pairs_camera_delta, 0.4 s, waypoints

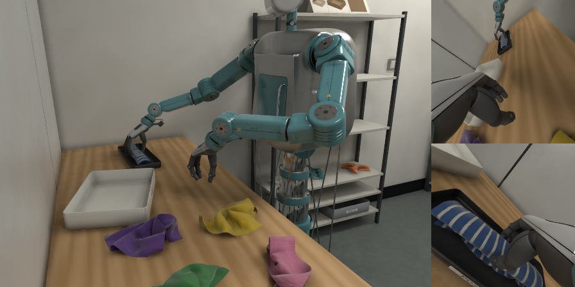R -385 39 1625, -1 96 27, -89 11 -44, 39, tips 15 21 124, 22 75 125, 4 75 125. L -38 111 1103, 2 96 29, 79 16 -59, 33, tips 15 -23 124, 21 -71 126, 4 -71 125. Base. Camera 532, -2 -96 -29

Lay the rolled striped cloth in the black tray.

R: position x=-5 y=+11 z=+1 rotation rx=-0.1 ry=-0.1 rz=+0.5 grip=-14 thumb thumb_x=+2 thumb_y=+21 thumb_z=-5 index index_x=-1 index_y=-15 index_z=-3 middle middle_x=+0 middle_y=-7 middle_z=-1 | L: position x=+0 y=+0 z=+0 grip=+1 thumb thumb_x=+0 thumb_y=-1 thumb_z=+0 index index_x=+0 index_y=+0 index_z=+0 middle middle_x=+0 middle_y=+0 middle_z=+0 | base forward=+0 left=+0 turn_left=+0.0
